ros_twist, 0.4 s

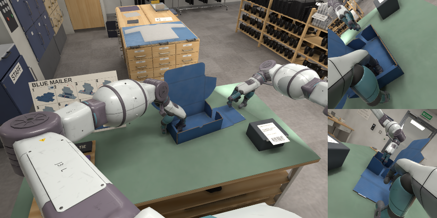R 827 -267 853, -7 40 -92, -16 90 40, 34, tips 23 20 139, 23 96 141, 9 54 93. L 746 98 851, 3 23 -97, -18 96 22, 44, tips 21 -26 153, 30 -90 155, 6 -90 155. Base. Camera 89 253 1535, 76 -14 -64, -21 -98 -3

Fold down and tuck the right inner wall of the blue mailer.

right_twist: {linear: {x: 0.000, y: 0.005, z: -0.033}, angular: {x: 0.00, y: 0.00, z: 0.00}}
right_gripper: {position: 0.035}
right_thumb: {thumb_x: 0.000, thumb_y: 0.000, thumb_z: 0.000}
right_index: {index_x: 0.000, index_y: 0.000, index_z: 0.000}
right_middle: {middle_x: 0.000, middle_y: 0.000, middle_z: 0.000}
left_twist: {linear: {x: 0.000, y: 0.000, z: 0.000}, angular: {x: 0.00, y: 0.00, z: 0.00}}
left_gripper: {position: 0.060}
left_thumb: {thumb_x: 0.000, thumb_y: 0.000, thumb_z: 0.000}
left_index: {index_x: 0.000, index_y: 0.000, index_z: 0.000}
left_middle: {middle_x: 0.000, middle_y: 0.000, middle_z: 0.000}
cmd_vel: {linear: {x: 0.000, y: 0.000}, angular: {z: 0.000}}
